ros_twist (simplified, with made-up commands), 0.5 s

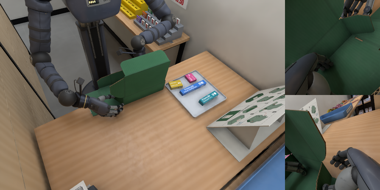R 504 -127 51, -17 87 -47, 98 17 -4, 53, tips 15 14 124, 21 81 125, 4 82 125, -12 81 122, -27 84 109. L 441 46 17, 1 0 -100, -96 29 -1, 83, tips 15 2 124, 21 -96 126, 4 -95 125, -13 -96 122, -27 -96 107. Base. Camera 963 -307 734, -50 36 -79, 54 84 4

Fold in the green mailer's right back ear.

right_twist: {linear: {x: -0.015, y: 0.102, z: -0.007}, angular: {x: 0.16, y: 0.11, z: -0.03}}
right_gripper: {position: 0.029}
right_thumb: {thumb_x: 0.001, thumb_y: 0.037, thumb_z: -0.004}
right_index: {index_x: 0.000, index_y: -0.021, index_z: -0.002}
right_middle: {middle_x: 0.000, middle_y: -0.011, middle_z: -0.002}
right_ring: {ring_x: 0.000, ring_y: -0.013, ring_z: 0.000}
right_little: {little_x: 0.000, little_y: -0.016, little_z: 0.000}
left_twist: {linear: {x: 0.000, y: 0.000, z: 0.000}, angular: {x: 0.00, y: 0.00, z: 0.00}}
left_gripper: {position: 0.084}
left_thumb: {thumb_x: 0.000, thumb_y: 0.000, thumb_z: 0.000}
left_index: {index_x: 0.000, index_y: 0.000, index_z: 0.000}
left_middle: {middle_x: 0.000, middle_y: 0.000, middle_z: 0.000}
left_ring: {ring_x: 0.000, ring_y: 0.000, ring_z: 0.000}
left_little: {little_x: 0.000, little_y: 0.000, little_z: 0.000}
cmd_vel: {linear: {x: 0.000, y: 0.000}, angular: {z: 0.000}}
